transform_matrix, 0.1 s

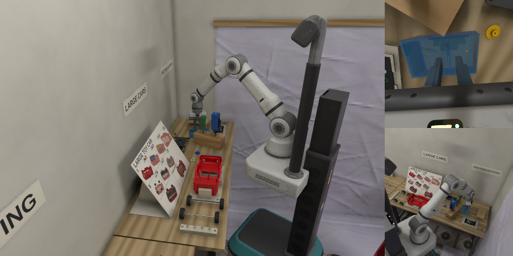R 634 9 53, 0 0 -100, 70 71 0, 22. Camera -390 1251 867, 58 -68 -45, -76 -64 -2
matrix: -0.714 0.701 0.000 0.634 0.701 0.714 0.001 0.009 0.001 0.000 -1.000 0.053; gripper: 0.022

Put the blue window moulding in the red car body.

matrix: -0.712 0.702 -0.001 0.634 0.702 0.712 0.001 0.009 0.001 0.000 -1.000 0.043
